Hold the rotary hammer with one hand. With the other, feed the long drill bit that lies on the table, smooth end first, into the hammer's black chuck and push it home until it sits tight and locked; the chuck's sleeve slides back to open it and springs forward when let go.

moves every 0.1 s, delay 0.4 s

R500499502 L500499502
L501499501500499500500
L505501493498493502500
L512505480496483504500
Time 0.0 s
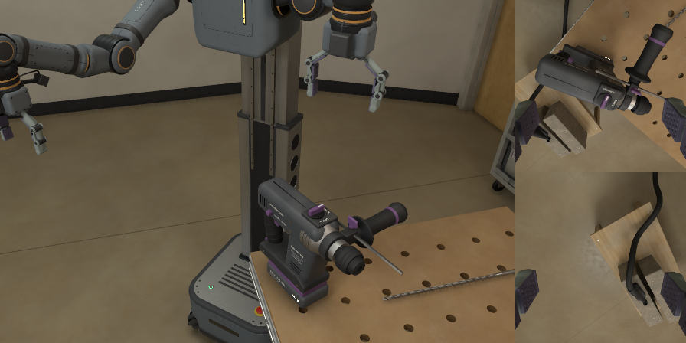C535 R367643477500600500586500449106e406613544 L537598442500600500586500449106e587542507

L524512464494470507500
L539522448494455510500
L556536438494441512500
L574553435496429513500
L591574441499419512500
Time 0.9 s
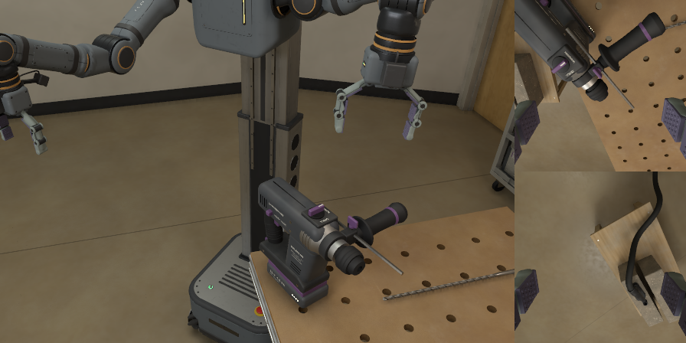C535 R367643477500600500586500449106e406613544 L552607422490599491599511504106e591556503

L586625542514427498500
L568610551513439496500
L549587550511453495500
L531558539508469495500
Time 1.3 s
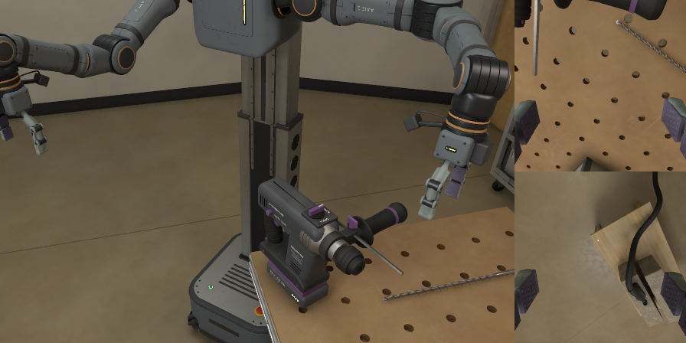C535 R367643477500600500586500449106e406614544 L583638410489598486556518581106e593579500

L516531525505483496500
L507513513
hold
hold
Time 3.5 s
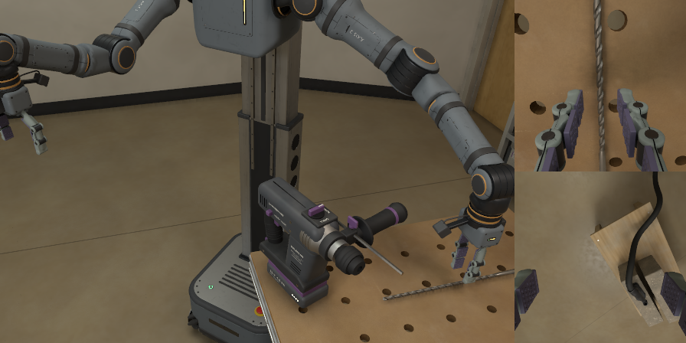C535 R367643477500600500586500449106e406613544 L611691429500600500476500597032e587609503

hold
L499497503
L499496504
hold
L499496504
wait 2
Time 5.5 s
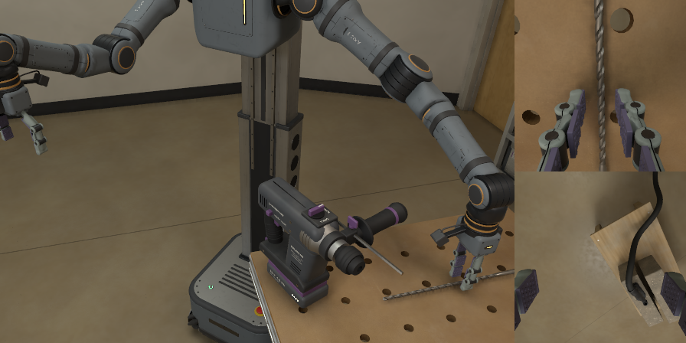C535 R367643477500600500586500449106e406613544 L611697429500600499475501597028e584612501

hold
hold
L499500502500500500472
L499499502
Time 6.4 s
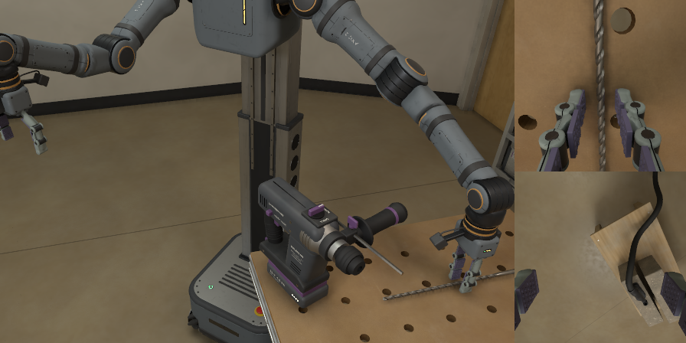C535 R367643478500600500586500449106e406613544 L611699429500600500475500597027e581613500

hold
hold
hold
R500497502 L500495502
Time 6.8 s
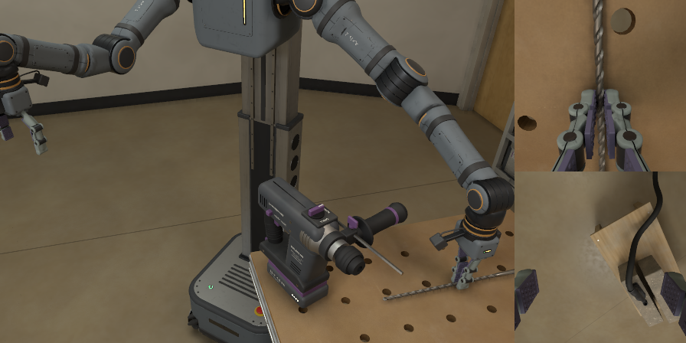C535 R367643477500600500586500449106e406613544 L611699429500600500475500597007e581613500

R500490502e500489499 L500489502e499491500
R500481502e500480499 L500479502e500482500
R499472502e500472498 L500470503e501474501
R499468503e499469498 L499466503e502471501
R499470503e500469499 L499468504e500472500
R500477502e500474499 L499476503e495477497
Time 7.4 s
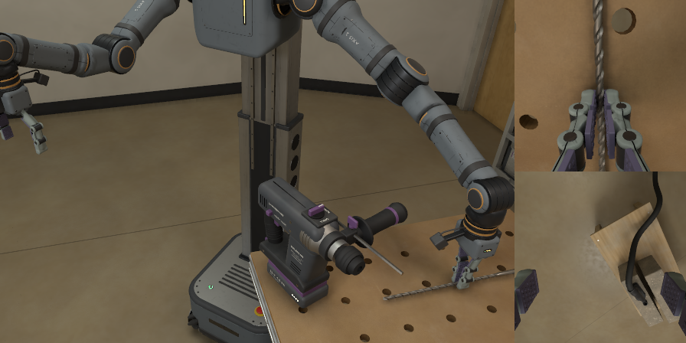C535 R367642477500600500586500449106e406613544 L611698428500600500475500597007e582613500

Le494486496
R500495501
L499497502
hold
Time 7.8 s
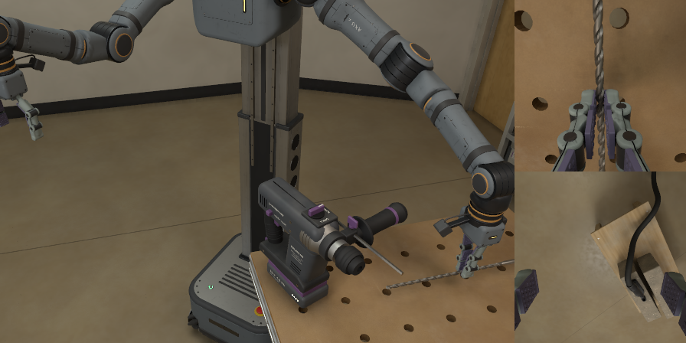C535 R367633478500600500586500449106e406605544 L611689429500600500475500597007e583605501

hold
hold
hold
R501500502499499500460 L499494499499500499500
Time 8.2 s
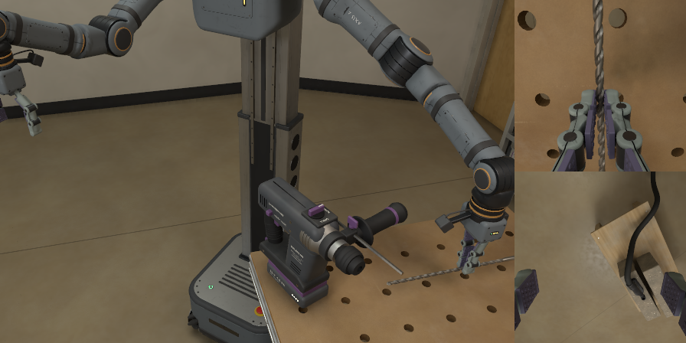C535 R367631477500600500586500449106e406601544 L611687428500600500475500597007e582601500

R502500500498499499460 L499489494498501498500
R505502498497497498460 L498480484497501496500
R507503496497496497460 L497470475496502494500
R510504494496494496460 L494459464493502492500
R512505492496493496466 L491451457492502491500
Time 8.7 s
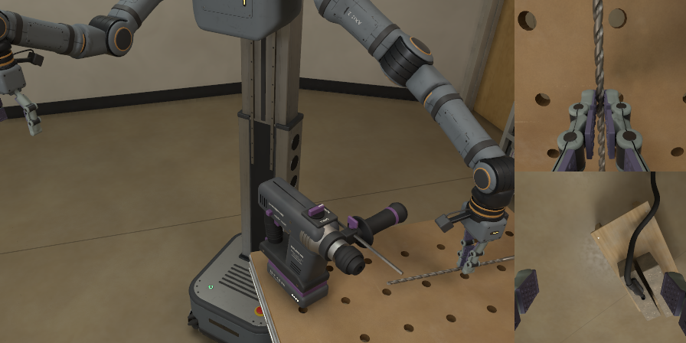C535 R367631477500600500586500449106e406602544 L611687429500600500475500597007e582601500

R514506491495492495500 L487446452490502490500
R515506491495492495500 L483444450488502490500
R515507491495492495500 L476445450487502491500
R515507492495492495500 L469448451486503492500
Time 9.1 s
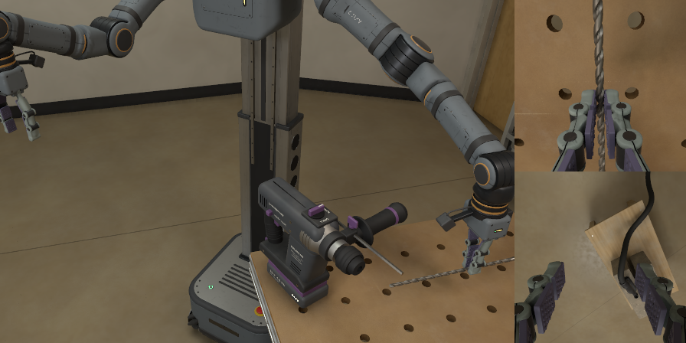C535 R369632476502600497588497452059e407602544 L610680422505600496477505597007e581600498

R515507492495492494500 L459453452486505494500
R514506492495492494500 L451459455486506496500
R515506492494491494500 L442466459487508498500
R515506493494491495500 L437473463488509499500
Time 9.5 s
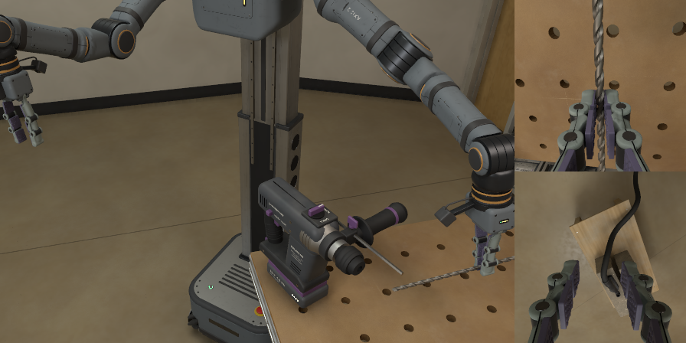C535 R374634472507599493591490460040e408603544 L606664406515598485480518596006e579597494

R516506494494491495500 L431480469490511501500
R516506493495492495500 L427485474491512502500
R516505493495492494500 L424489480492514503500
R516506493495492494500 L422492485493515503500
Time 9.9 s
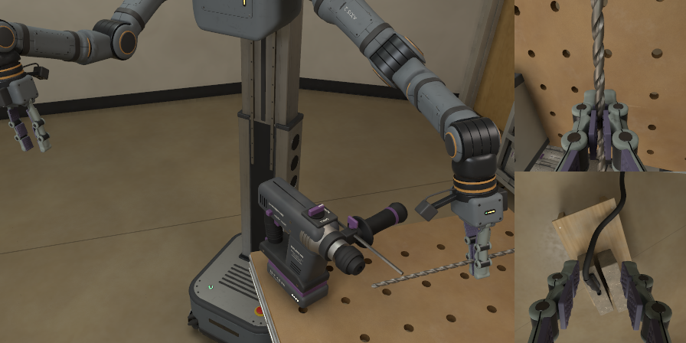C535 R378636469514598489593483468040e408604544 L593652392519594471487532594002e573598490

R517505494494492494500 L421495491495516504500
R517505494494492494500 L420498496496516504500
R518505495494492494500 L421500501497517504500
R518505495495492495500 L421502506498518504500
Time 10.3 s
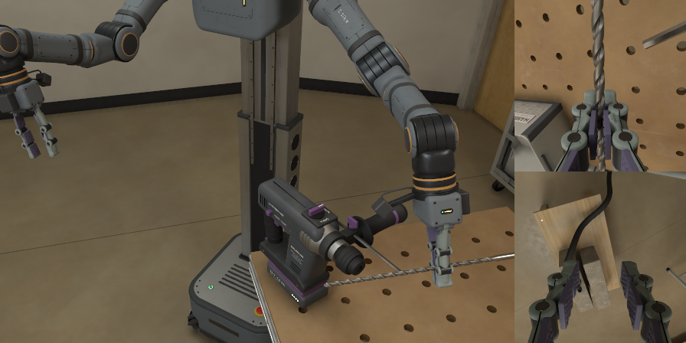C535 R383638466520597485595477478040e410605544 L571647382514591460497541591002e565602487

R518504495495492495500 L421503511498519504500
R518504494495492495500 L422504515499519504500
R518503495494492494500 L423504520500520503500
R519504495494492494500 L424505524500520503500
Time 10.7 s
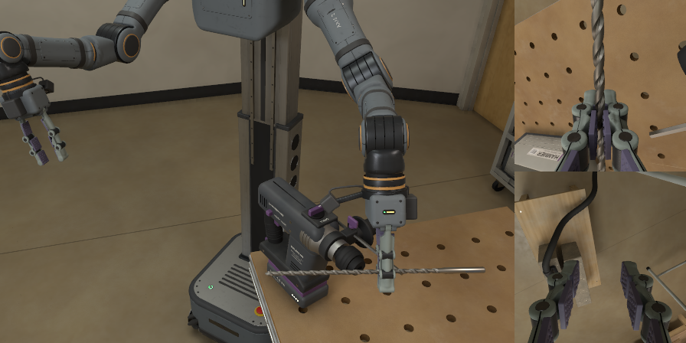C535 R388640464527594482595470488040e411606544 L548647380504589454511545589002e557607486

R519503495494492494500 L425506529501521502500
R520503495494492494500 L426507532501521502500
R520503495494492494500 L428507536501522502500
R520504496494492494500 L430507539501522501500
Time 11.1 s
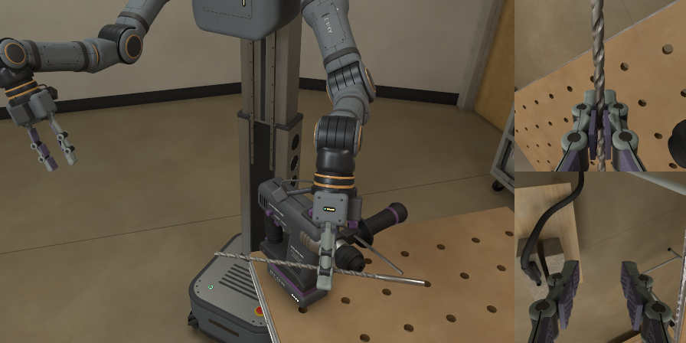C535 R393642461534592479594465497040e412607544 L524648383492588454526547584002e549612488

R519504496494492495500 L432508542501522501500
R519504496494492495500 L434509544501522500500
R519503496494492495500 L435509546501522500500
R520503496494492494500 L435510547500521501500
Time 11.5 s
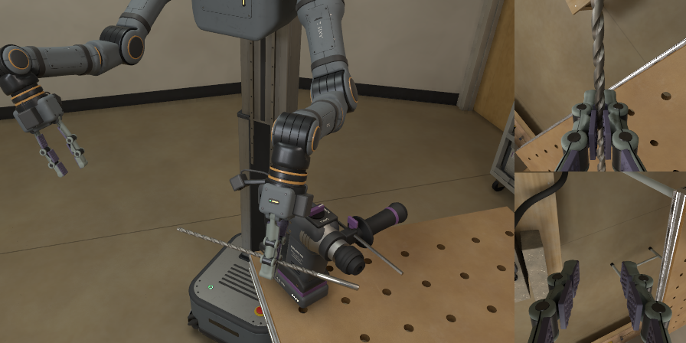C535 R399643459541588477591459508040e413608544 L502650392480588457543547577002e541618491

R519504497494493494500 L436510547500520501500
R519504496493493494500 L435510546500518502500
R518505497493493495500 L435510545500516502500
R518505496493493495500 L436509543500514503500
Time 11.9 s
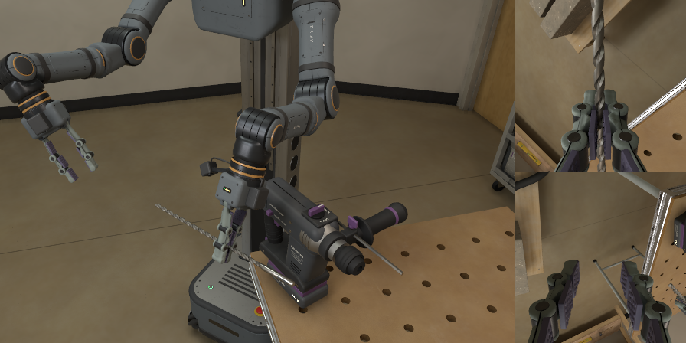C535 R405645457548584476588455518040e415608544 L481654404471589464560546565002e532624497

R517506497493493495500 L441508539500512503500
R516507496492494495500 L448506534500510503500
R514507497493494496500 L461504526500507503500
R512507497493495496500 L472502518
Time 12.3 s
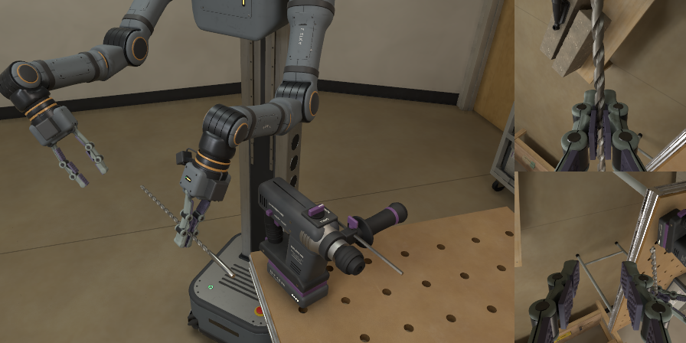C535 R411646455555580474583452528040e416608543 L462657418463588470571547552002e521628504

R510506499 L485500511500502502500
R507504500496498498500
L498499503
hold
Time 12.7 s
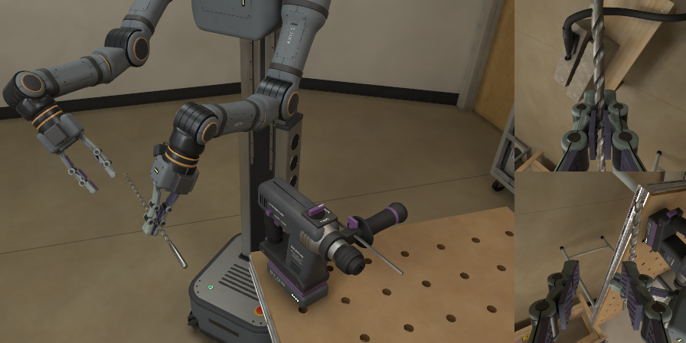C535 R416649454561575473578450537040e417609543 L445660429458587474575549543002e510629511

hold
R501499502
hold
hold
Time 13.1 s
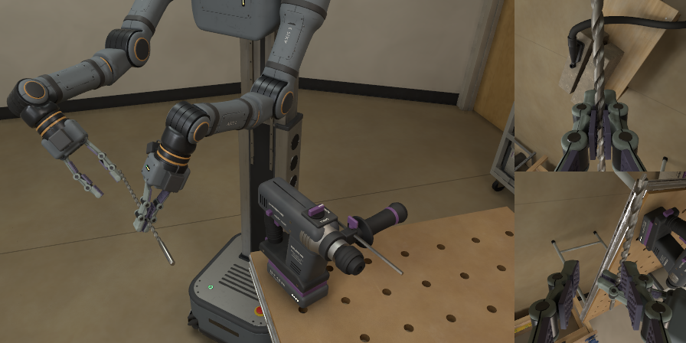C535 R418651453563572471576450542040e417609544 L441660431456586475575551542002e508629513

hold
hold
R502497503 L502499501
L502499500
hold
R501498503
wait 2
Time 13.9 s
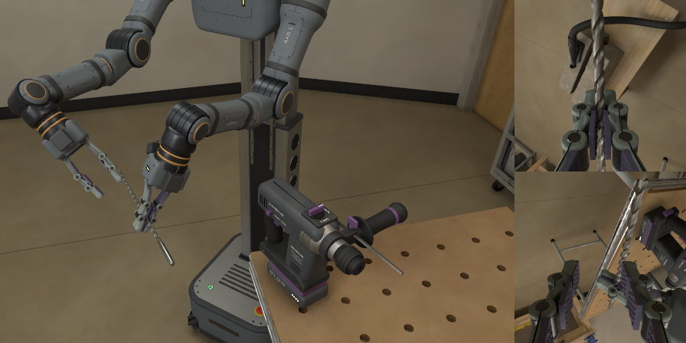C535 R418651453564572471576450542040e417609544 L441660431456586475575551542002e508629513

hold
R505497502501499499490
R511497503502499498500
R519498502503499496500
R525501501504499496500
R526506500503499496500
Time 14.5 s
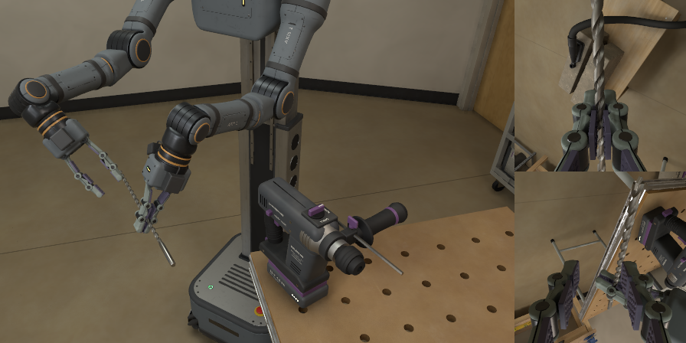C535 R418650453564572471576450542040e417610544 L441660431456586475575551542002e508629513

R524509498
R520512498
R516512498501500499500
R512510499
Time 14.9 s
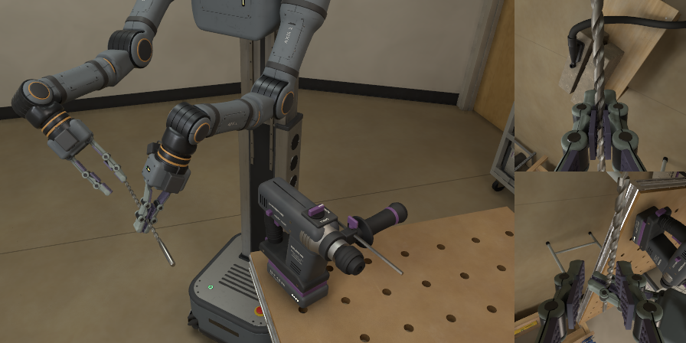C535 R422650453566570474574447541030e419610543 L441660431456586475575551542002e508629513

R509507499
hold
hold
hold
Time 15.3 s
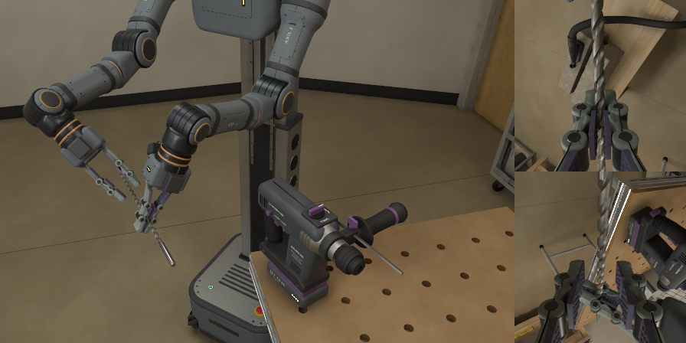C535 R429654452568569475572444541030e421609542 L441660431456586475575551542002e508629513

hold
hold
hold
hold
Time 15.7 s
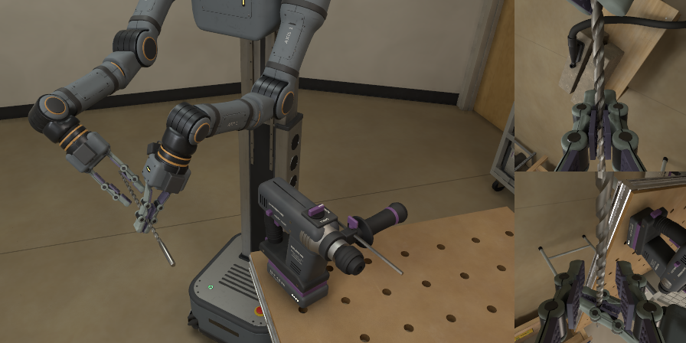C535 R431656451568569476572443541030e422609541 L441660431456586475575551542002e508629513

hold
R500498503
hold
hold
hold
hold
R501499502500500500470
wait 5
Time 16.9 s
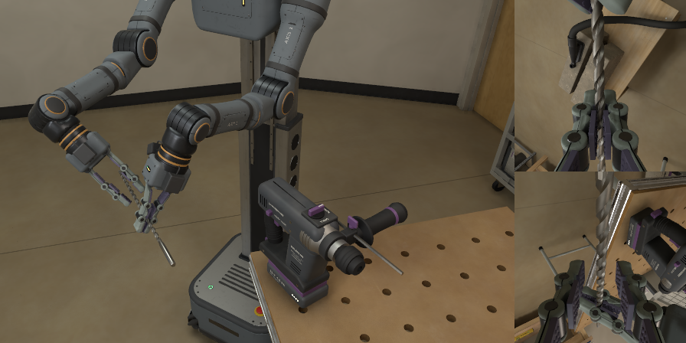C535 R431656451568569476572444540029e422609541 L441660431456586475575551542002e508629513

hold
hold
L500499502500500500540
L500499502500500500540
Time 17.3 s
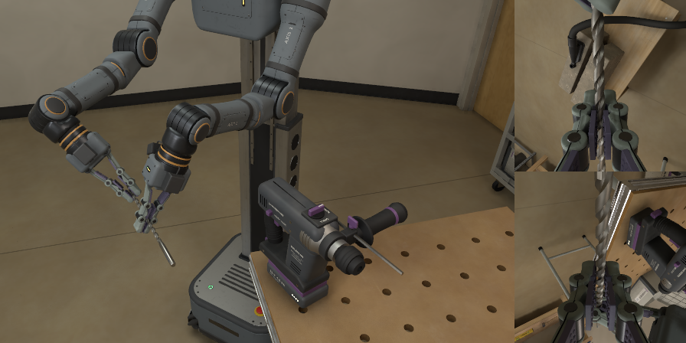C535 R431656451568569476572443540007e422609541 L441660431456586475575551542002e508629513

L500499502500500500540
L501499502500500500540
R500498502499500500500 L501499502500500500540
L501499501500500500540
L500499501500500500540
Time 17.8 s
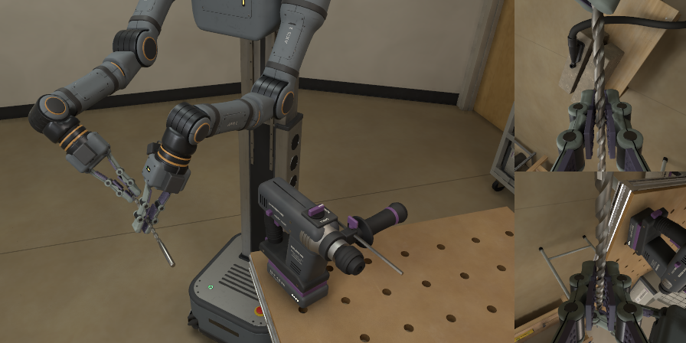C535 R431656451568569476572443540007e422609541 L441660431456586475575551542013e508629513

L500499501500500500539
hold
R501498503
hold
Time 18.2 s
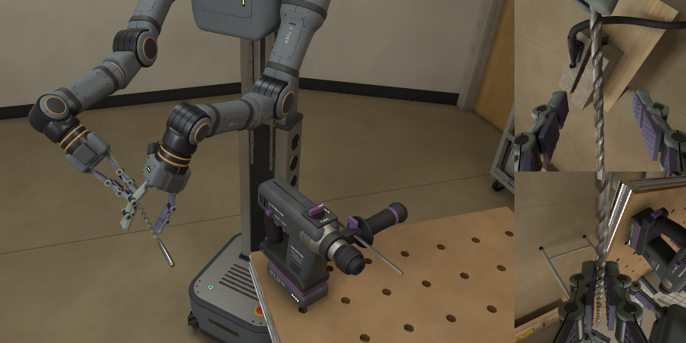C535 R431656451568569476572444540007e422609541 L442661431456586475575550542068e508629513

hold
hold
hold
L502496502
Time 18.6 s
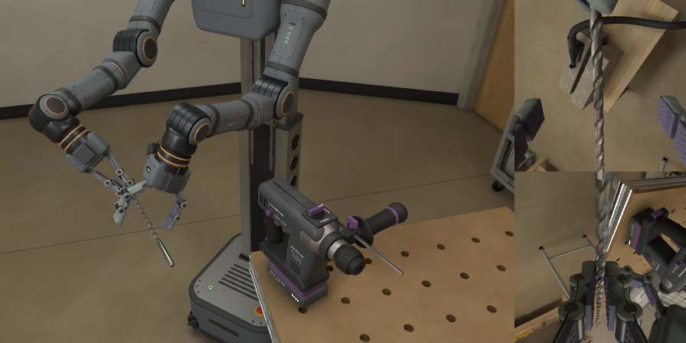C535 R431656451568569476572444540007e422609541 L441661431456586475575550542100e508629513

L504492504
L508483506
L513473509
L520461511498500499500
L528452514496500496500
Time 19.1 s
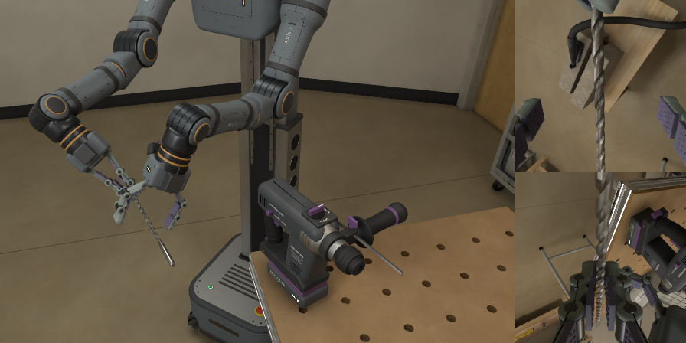C535 R431656451568569476572444540007e422609542 L442660431456586475575550542100e508629513

L539448512493499492500
L550451507489497487500
L560458502487495484500
L567467500485494481500
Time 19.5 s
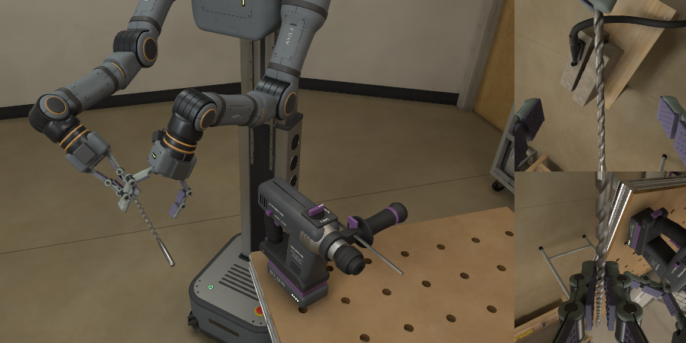C535 R431656451568569476572444541007e422609542 L445652433456586474575551542100e510630513

L572475501486493480500
L575482505486493478500
L576488511488492478500
L575494518490492477500
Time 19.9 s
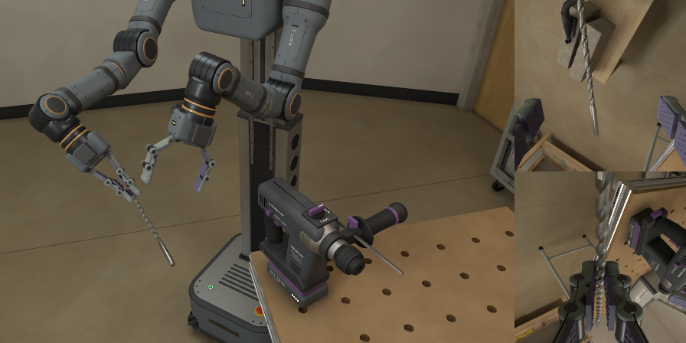C535 R431656452568569476572444541007e422609541 L460638435467587464580546539100e513632515

L574500523492491476500
L572506525495490475500
L566514522498488476500
L557522515502487477500
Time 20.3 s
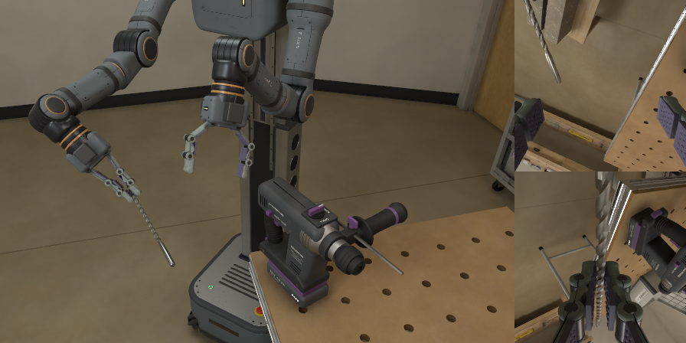C535 R431656451568569476572444541007e422609541 L482633436488586450586535538100e522635517

L543525506504487480500
L528523500505489485500
L516516498504492490500
hold
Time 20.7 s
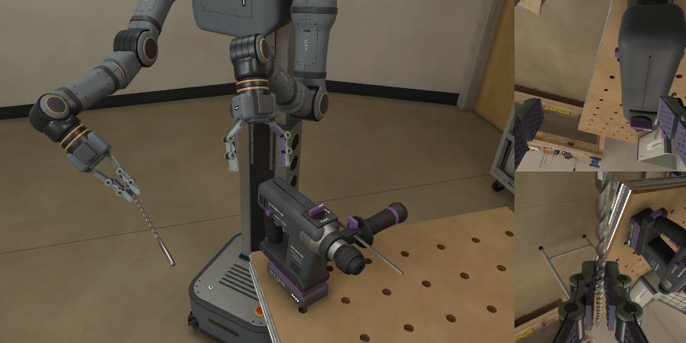C535 R431656452568569476572444541007e422609541 L503635442513582445588517545100e532638524

hold
hold
L501499502
hold
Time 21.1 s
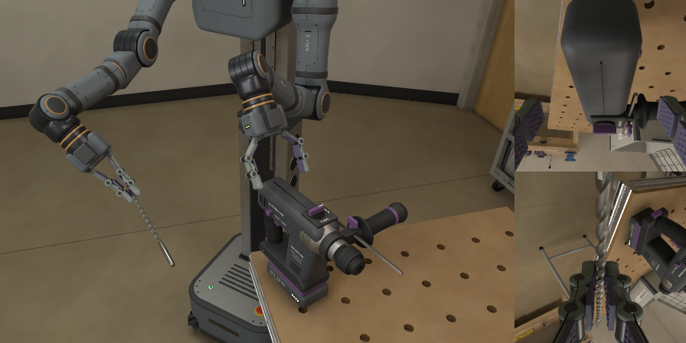C535 R431656451568569476572444540007e422609541 L512642442531581451584501555100e533639527

hold
hold
hold
L499499501
